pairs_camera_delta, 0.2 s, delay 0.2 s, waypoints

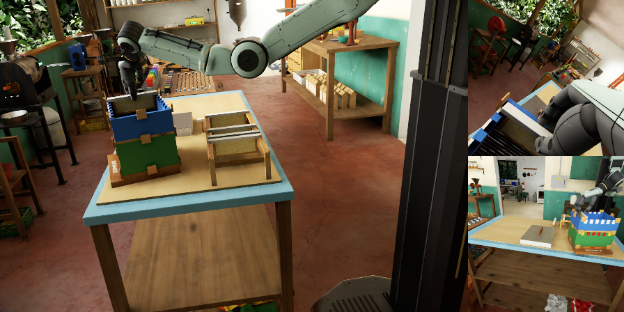R -346 -213 1290, 1 81 58, -35 -54 76, 13, tips 19 40 148, 30 72 150, 8 72 150, -14 52 68. Base. Camera 1403, -8 -91 -40

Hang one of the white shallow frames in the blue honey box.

position x=+0 y=+2 z=+1 rotation rx=+0.0 ry=+0.1 rz=+0.1 grip=-13 thumb thumb_x=+1 thumb_y=+17 thumb_z=-6 index index_x=-1 index_y=-7 index_z=-2 middle middle_x=+0 middle_y=-8 middle_z=-3 ring ring_x=+0 ring_y=+0 ring_z=+0 | base forward=+0 left=+0 turn_left=+0.0
